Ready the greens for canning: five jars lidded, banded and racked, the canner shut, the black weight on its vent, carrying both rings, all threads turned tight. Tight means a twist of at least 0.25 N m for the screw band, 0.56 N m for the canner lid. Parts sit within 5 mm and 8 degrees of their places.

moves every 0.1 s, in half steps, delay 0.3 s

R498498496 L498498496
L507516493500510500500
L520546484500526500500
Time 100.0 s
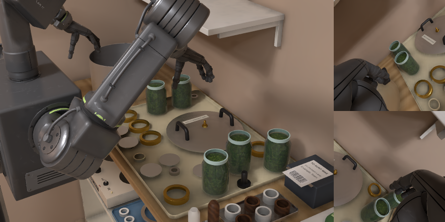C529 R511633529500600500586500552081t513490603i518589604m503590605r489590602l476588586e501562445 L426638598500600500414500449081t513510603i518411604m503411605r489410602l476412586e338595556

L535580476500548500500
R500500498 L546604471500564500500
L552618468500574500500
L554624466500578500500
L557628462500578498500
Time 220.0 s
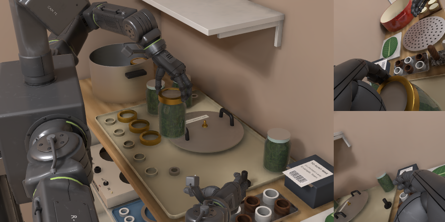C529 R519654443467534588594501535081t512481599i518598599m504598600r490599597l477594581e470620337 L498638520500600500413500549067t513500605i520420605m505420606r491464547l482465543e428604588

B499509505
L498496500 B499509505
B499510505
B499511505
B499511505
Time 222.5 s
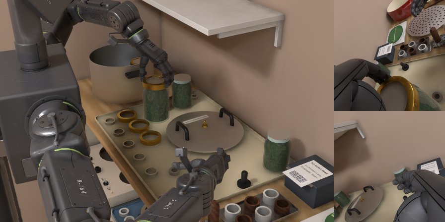C529 R512654467461534585591500542081t512481599i518598599m504598600r490599597l477594581e471620359 L485638543500600500410500543068t513500605i520420606m505420605r491464547l482465543e411604606

B499509505
B499508504
B499507504
B499505503
B500504502
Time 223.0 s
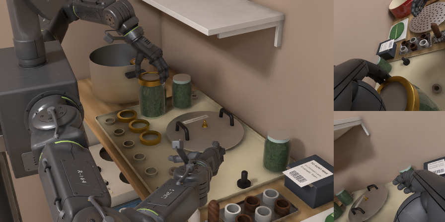C529 R510654474459535585590500543081t512481599i518598599m504598600r490599597l477594581e471620364 L482639549500600500409500542068t513500605i520420606m505420605r491464547l482465543e407604611

hold
hold
B499501501
B499503502
B499505503
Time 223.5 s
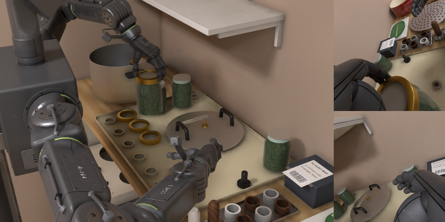C529 R509654476459535584590501544081t512481599i518598599m504598600r490599597l477594581e471620366 L481639552500600500409500541068t513500605i520420606m505420605r491464547l482465543e405604612

B500506503
B500508503
B499509504
B499510505
B499510506
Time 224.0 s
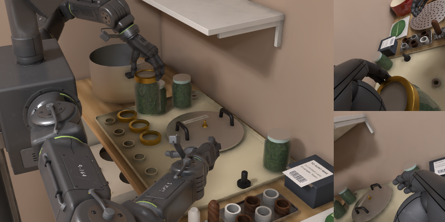C529 R508654479458534584589500545081t512481599i518598599m504598600r490599597l477594581e471620369 L479638554500600500408500540068t512500605i520420606m505420605r491464547l482465543e403604614

B499510505
B498510505
B499510505
B499510505
B499509505
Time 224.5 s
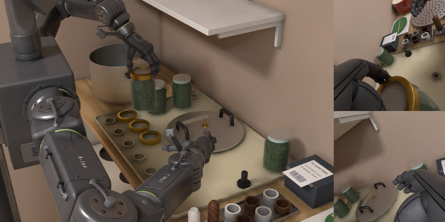C529 R506654486456534583589500546081t512481599i518598599m504598600r490599597l477594581e470620375 L475638560500600500408500538068t513500605i520420606m505420605r491464547l482465543e398604619

B499508504
B500506503
B500505502
B499504502
hold
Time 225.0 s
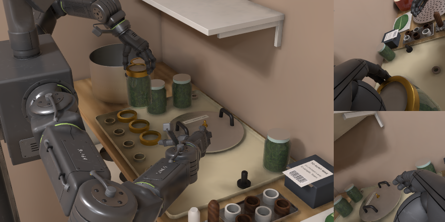C529 R503654492455535582588500548081t512481599i518598599m504598600r490599597l477594581e470620380 L472639566500600500407500537068t513500605i520420606m505420605r491464547l482465543e394604623

hold
B500501501
B500503502
B500505503
B500507503
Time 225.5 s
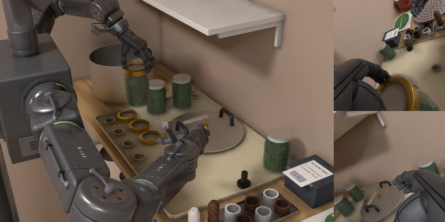C529 R503654493455534582588500548081t512481599i518598599m504598600r490599597l477594581e470620381 L471638567500600500407500537068t513500605i520420606m505420605r491464547l482465543e392604624

R496498502 B499508504
B499509504
B499509505
Lt500463496i499521501 B499510505
B499511505
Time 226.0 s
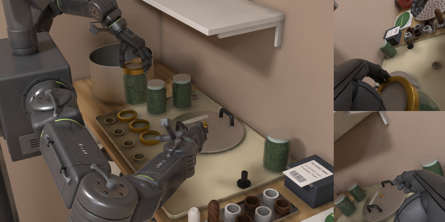C529 R501654497454534582587500549081t512481599i518598599m504598600r490599597l477594581e469620385 L468639571500600500406500535068t513500605i520420606m505420605r491464547l482465543e389604627

B499511505
B499510505
B499509505
Lt504463496i497520500 B499509505
B499508504
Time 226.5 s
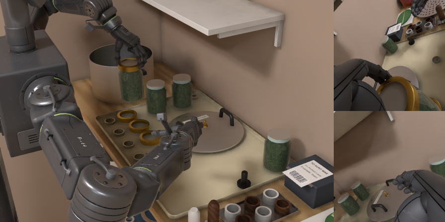C529 R498654504452535581586500551081t512481599i518598599m504598600r490599597l477594581e469620392 L464639577500600500406500534067t510500605i521421606m506420605r491464547l482465543e384604631

B499507503
B499505503
B499504502
hold
Lt504462496 B500501500
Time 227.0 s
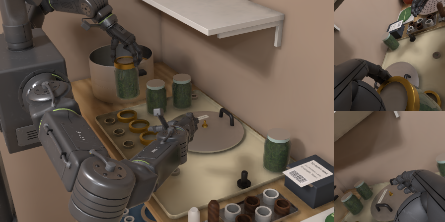C529 R496654509451535580585500552081t512481599i518598599m504598600r490599597l477594581e468620396 L461639581500600500405500532068t512501605i521421606m506420605r491464547l482465543e380604634

B500502502
B500505503
B499508504
B499509504
B499509505
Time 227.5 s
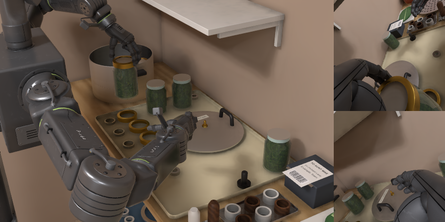C529 R496654510451534580585500553081t512481599i518598599m504598600r490599597l477594581e468620398 L460638582500600500405500532068t513501605i521421606m506420605r491464547l482465543e378604636

B499509504
B499507504
B500505503
hold
hold
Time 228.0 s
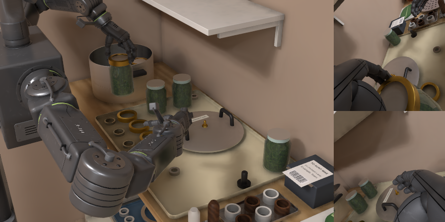C529 R493654516449535579584500554081t512481599i518598599m504598600r490599597l477594581e467620403 L456639588500600500405500530068t513501605i521421606m506420605r491464547l482465543e374604639

hold
hold
hold
hold
hold
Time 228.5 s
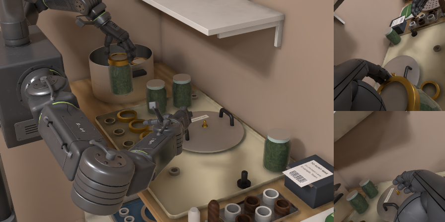C529 R493654517449534579584500554081t512481599i518598599m504598600r490599597l477594581e467620403 L456638588500600500405500530068t513501605i521421606m506420605r491464547l482465543e373604640

hold
hold
L524504483500494500500
L546512471500490500500
L548512469
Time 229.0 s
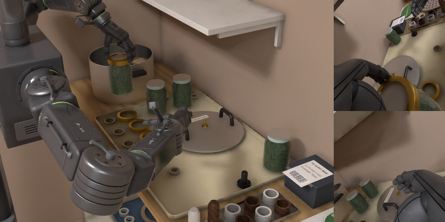C529 R493654517449534579584500554081t512481599i518598599m504598600r490599597l477594581e467620403 L456638588500600500405500530068t513501605i521421606m506420605r491464547l482465543e373604640

hold
Re506494501
L498496498
Re506492501
hold
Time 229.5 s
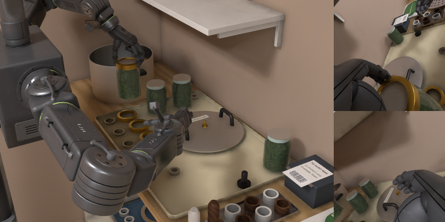C529 R493654517449534579584500554081t512481599i518598599m504598600r490599597l477594581e467620403 L463641584499600500403500526068t513501605i521421606m506420605r491464547l482465543e383601640

hold
hold
hold
Re511478505 Le500498500
hold
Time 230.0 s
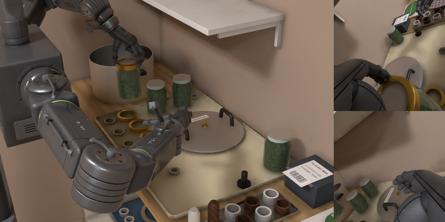C529 R493654517449534579584500554081t512481599i518598599m504598600r490599597l477594581e468619403 L463641584500600500403500526068t513501605i521421606m506420605r491464547l482465543e383600640

Re513472508 Le500498498
hold
Re513478508 Le502498498
hold
Re511482507 Le502498498
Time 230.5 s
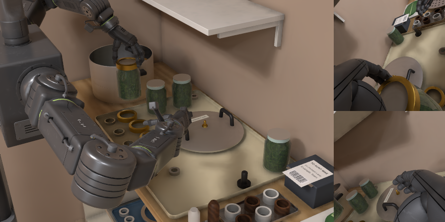C529 R493654516449535579584501554081t512481599i518598599m504598600r490599597l477594581e469616404 L463641584500600500403500526068t513501605i521421606m506420605r491464547l482465543e383600640

hold
Re509478507
Re511478509
Re514470514
R498502500500502500500 L501498494500498500500
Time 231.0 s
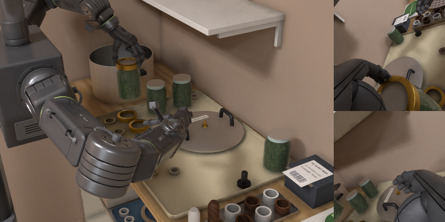C529 R493654517449535579584500554081t512481599i518598599m504598600r490599597l477594581e470612405 L463641584500600500403500526068t513501605i521421606m506420605r491464547l482465543e383600640

R502518514502510500500 L521512474500492500500
R509540525506518501500 L544528451500486500500
R511566542510532501500 L561548425500480500500
R510586556514544502500e441748521 L565560407500474498500
R492600564514556502500e389782549 L561568396500472498500
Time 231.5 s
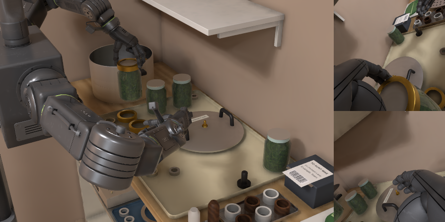C529 R493656519452534581586500551081t512481599i518598599m504598600r490599597l477594581e472615406 L465643582500600500403500522068t513501605i521421606m506420605r491464547l482465543e388599639

R472602565512566501500 L553572392500468498500
R445594558506574503500 L549572393500470498500e660514422
R426580548502578504500 L547570395500470498500e652506403
R434562551500566504500 L543560406500474496500e629492397
R456546569500546502500 L540552420500478498500e602486403
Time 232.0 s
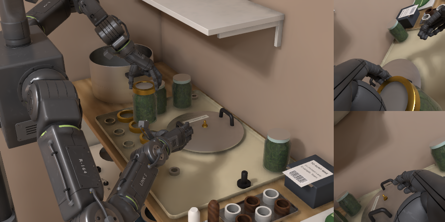C529 R493675531485526595599498517081t512481599i518598599m504598600r490599597l477594581e449668416 L478657562499600500400499503068t513501605i521421606m506420605r491464547l482465543e420599629

R482534582 L529534445500486498500e567490429
R498524586 L518518470e535496460
R502516565 L508504487500496498500e514498484
Le505498493
R496500514
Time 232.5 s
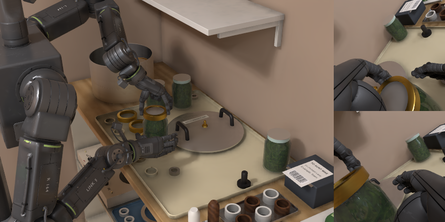C529 R486685545514525596599499486081t512481599i518598599m504598600r490599597l477594581e415687445 L486668547499600500401499490068t514501605i521421606m506420605r491464547l482465543e439598613

hold
R498498500
hold
hold
hold
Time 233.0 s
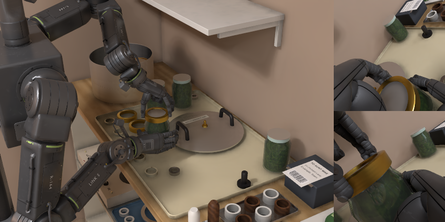C529 R486686549514526596599499486081t512481599i518598599m504598600r490599597l477594581e415689449 L486668547500600500401500489068t514501605i521421606m506420605r491464547l482465543e440598612

R496498502 L496494502
hold
L498494502
R498500502
hold
hold
